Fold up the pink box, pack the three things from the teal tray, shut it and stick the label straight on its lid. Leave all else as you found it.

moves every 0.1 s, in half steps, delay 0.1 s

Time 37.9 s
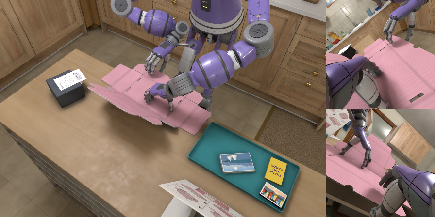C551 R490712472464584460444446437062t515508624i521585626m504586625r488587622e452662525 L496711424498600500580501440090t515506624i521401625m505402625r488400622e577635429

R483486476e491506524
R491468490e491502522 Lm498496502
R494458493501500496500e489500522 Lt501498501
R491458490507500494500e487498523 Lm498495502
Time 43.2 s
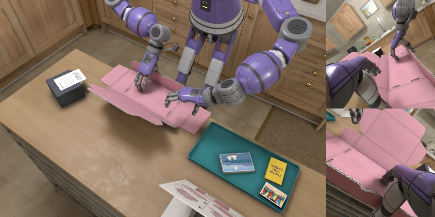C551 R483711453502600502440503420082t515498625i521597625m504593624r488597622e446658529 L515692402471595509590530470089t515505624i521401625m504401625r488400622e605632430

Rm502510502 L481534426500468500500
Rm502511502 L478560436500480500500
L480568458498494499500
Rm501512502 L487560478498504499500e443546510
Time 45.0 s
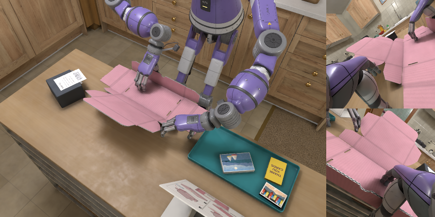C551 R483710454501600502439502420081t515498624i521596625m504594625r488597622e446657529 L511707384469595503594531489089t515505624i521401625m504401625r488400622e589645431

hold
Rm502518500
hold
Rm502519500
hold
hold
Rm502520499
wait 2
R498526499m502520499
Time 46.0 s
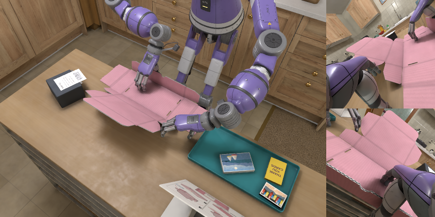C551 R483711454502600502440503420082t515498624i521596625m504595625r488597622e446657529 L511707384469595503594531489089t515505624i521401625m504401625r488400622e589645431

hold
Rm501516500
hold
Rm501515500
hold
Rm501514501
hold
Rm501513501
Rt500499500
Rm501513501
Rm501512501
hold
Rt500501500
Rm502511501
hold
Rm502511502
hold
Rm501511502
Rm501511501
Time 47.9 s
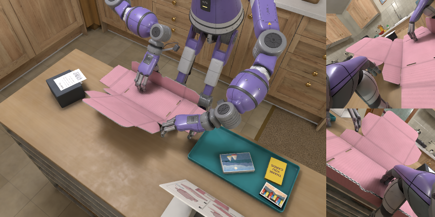C551 R483710453501600502440502420084t515498624i521596625m504597626r488597622e446657529 L511707384469595503594531489089t515505624i521401625m504401625r488400622e589645431

hold
Rm501510501
Rt500501501
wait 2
Rt500501500
Rt500498500i500498501m501509501r500499500
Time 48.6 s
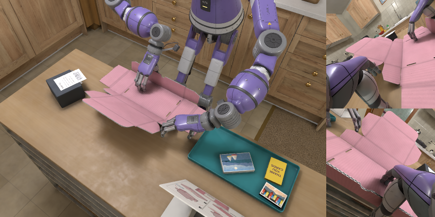C551 R483710453501600502440502420083t515498625i521596625m504597626r488597622e446657529 L511707384469595503594531489089t515505624i521401625m504401625r488400622e589645431

Rt500502500i500495501m500501500r500494500
Rt500508501i500493501m500498500
Rt501513501i500492500m500497500
Rt500507501i500495500
Rt500502500i500495500m501498501r500497500
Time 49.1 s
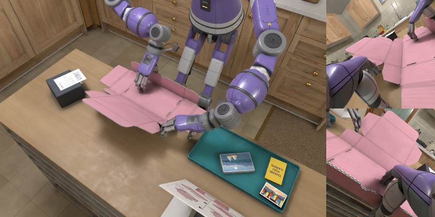C551 R483711453502600502440502420074t515504626i521591625m504595624r488591622e446657529 L511707384469595503594531489089t515505624i521401625m504401625r488400622e589645431

Rt500499499r500496500
Rt500497499i500496500
Rr500498500
Rm500497501r500497500
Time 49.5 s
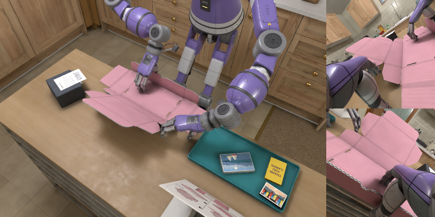C551 R483711453502600502440503420072t515505625i521591625m504594624r488587622e446657529 L511707384469595503594531489089t515505624i521401625m504401625r488400622e589645431

hold
Rt500499500
hold
hold
hold
Rt500499500
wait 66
Lt500501500i500499500m500499500r500499500
L498500499t500496500i500503500m500503500r500503500
Lt500490500i500509500m500509500r500508500
Lt500487500i500512500m500512500r500512500
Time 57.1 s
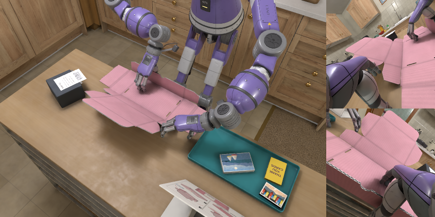C551 R483711453502600502440503420075t515502625i521590625m503594624r488585622e446657529 L511707384469595503594531489085t515503624i521403625m504402625r488402622e589645431

Lt500496500i500502500m500501500r500506500
Lt501484500i500509500m500505500r500506500
Lt500498500i500504500m500505500r500503500
Lt501489500i500506500m500505500
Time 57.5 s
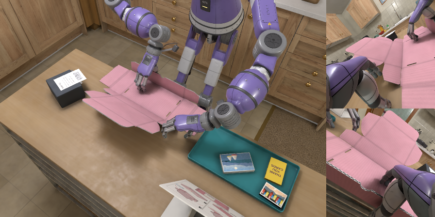C551 R483711453502600502440503420075t515502625i521590625m503594624r488585622e446657529 L511707384469595503594531489061t515488625i521414626m504411625r488412622e589645431

Lt500505500i500499500m500502500
hold
hold
hold
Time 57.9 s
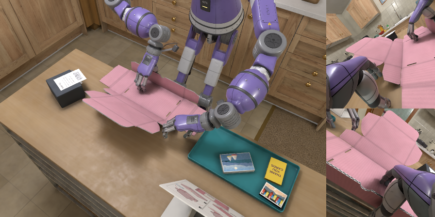C551 R483711453502600502440503420075t515502625i521590625m503594624r488585622e446657529 L511707384469595503594531489061t515491625i521415625m504414625r488413622e589645431

hold
L500500500
hold
L500500500
hold
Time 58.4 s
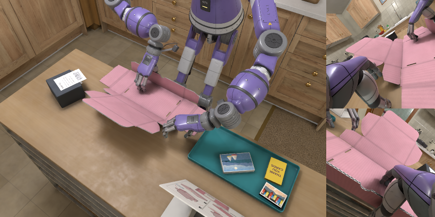C551 R483711453502600502440503420075t515502625i521590625m503594624r488585622e446657529 L511707384469595503594531489063t515492625i521414625m504414625r488413622e589645431

hold
R501522509514500492500 L511504515500508496500
R500520506520500488500 L522506532499516491500
R502520507i500497501 L524506544500524494500
L515504549501528498500
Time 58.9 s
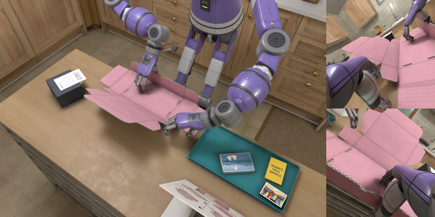C551 R483710452504600505440506420075t515501625i521590625m503594624r488585622e446657528 L513707387472596504595528484063t515492625i520413625m504414625r488413622e592644431

L502498550501530503500i502502500
Rm501498501 L487480544502530505500i502501500
L478472541502526505500
L472470539501524503500
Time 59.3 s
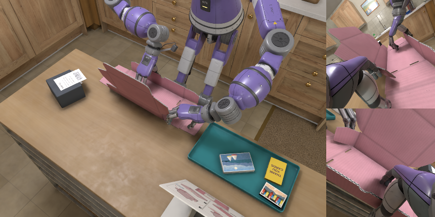C551 R483710452505600506440508420076t515501625i520590625m503594624r488585622e446656528 L514706397472595510589530466062t515492625i521416625m504414625r488414622e594644431

R505524510 L461468539502526501500e469482490
Re501500498 L454474536500526500500
L453488521498524499500
L466504510498518499500i499499500
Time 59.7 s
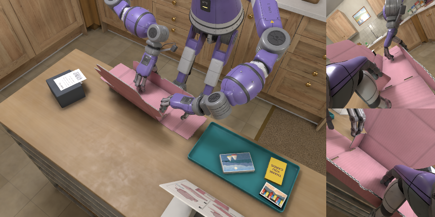C551 R482710453505600506440508421077t515501625i519592625m504594624r488585622e446656528 L508700405473595516582531451062t515492625i522415625m504415625r488414622e589641430

L502508522501510498500
L543502538501500498500
L579486539500490500500
L596474535500482500500
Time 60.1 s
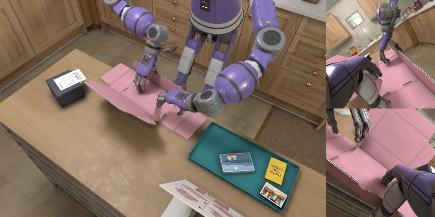C551 R482710453505600506440508421076t515501625i519592625m504594624r488585622e446656528 L508700411475595518578530445062t515492625i521414625m504415625r488414622e590641430

L601472537502486501500e634466526
L600482545502492501500e617468535
L596494550e601472539
L596506552502502501500e588474543
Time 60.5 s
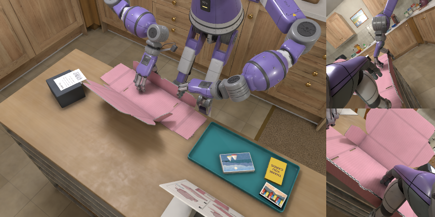C551 R482710453505600506440508421077t515501625i519592625m504594624r488585622e446656528 L528695419473595515583531453063t515492625i521414625m504415625r488414622e617636435

L580530548502508501500
L559548536502514501500
L519554507503516499500
L483546476501514498500
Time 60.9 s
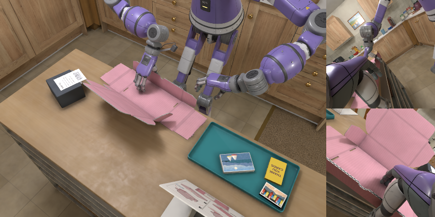C551 R482710453505600506440508421077t515501625i519592625m504594624r488585622e446656528 L545700429473595516580531449063t515492625i521414625m504415625r488414622e631633443

L460526459
L453512454
L448502463
Rt500497499i502503500m500502501r500512500 L442500473e446510479
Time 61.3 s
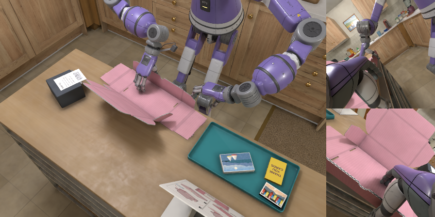C551 R482710453505600506440508421077t515501625i519592625m504594624r488585622e446656527 L540706423475595518577531444063t515492625i521414625m504415625r488414622e621639438

Ri502504500 L437500486e448506480
Rt500497500i502505501m501502502 L434498494500500500500r499499500
Ri503504501 L435498503
Ri503504500 L434496509
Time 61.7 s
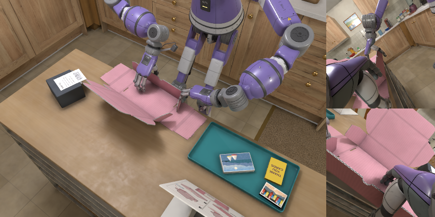C551 R483710453505600506440508421081t515498624i519594625m503596624r488596622e446656528 L527706420475595518577531444061t515492625i521414625m505417625r488415622e610641434

Ri503503500 L440500528m498490501
Ri502500500 L450502547m498486501
Rm504496503 L467502558i500496500m498484501
Ri501497500 L483502549i500495500m498481501
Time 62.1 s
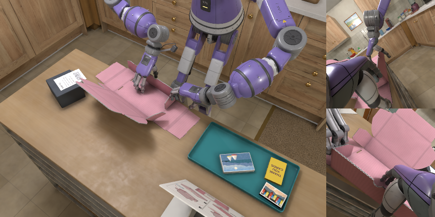C551 R482710453504600506439507421086t515498625i522600625m500599624r488596622e446656527 L518705423474595518577532445056t515492625i521417625m505425624r487414622e605642433

Rm504496503 L508500507t500506500i500486500m498479500r501494500e509490499
Ri500498500m505497503 L527498463t500511500i500476499m499478498r500488500e507488498
Ri500498500m505497503 L549488433t500516499i500474497m500477496r500485500e511486498
Ri499499500m505497503 L568482425t500515498i500486497m501486498r500486500e519486501
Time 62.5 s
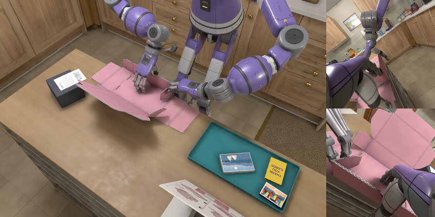C551 R482710453504600506439507421084t515498625i522597625m503597624r488596622e446656527 L518705426474595518577531444080t515498625i521406626m502399625r488408622e607641433

L584482432i500496499m501500501r500491500e530484505
L593490448i500502500m501507502e537486510
Ri499500500 L599500461m501507502e541488511
L603508467502500501500
